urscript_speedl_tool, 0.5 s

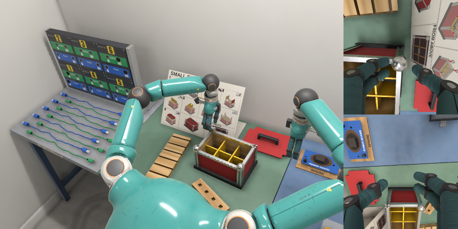R 354 877 764, 0 100 0, -53 0 -85, 45, tips 0 -32 145, 12 30 146, -12 30 147. L 72 965 1031, -1 100 0, 58 0 82, 39, tips 0 28 145, 12 -27 147, -12 -27 146. Base. Camera 1124, -8 65 76, 99 12 0

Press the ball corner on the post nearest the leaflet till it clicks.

speedl(in_tool([0.000, 0.000, 0.000, 0.00, 0.00, 0.00]), a=5) # right
rq_move(164) # right
set_thumb([0.000, 0.000, 0.000]) # right
set_index([0.000, 0.000, 0.000]) # right
set_middle([0.000, 0.000, 0.000]) # right
speedl(in_tool([0.000, 0.000, -0.003, 0.00, 0.00, 0.00]), a=5) # left
rq_move(209) # left
set_thumb([0.000, -0.020, 0.000]) # left
set_index([0.000, 0.022, 0.000]) # left
set_middle([0.000, 0.019, 0.000]) # left
set_base([0.000, 0.000, 0.000])
